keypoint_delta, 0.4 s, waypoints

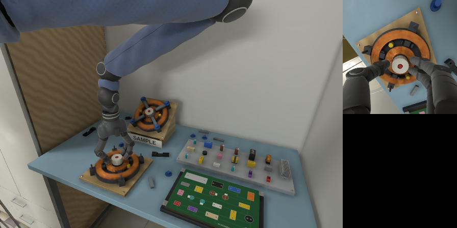R -219 512 649, 0 100 -1, 79 1 61, 49, tips 0 -37 176, 15 35 178, -15 35 178. Base. Camera 583, 1 44 90, 100 -1 0

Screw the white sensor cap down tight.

R500501500504499496498499503t500500500i500500500m500500500 B500500500
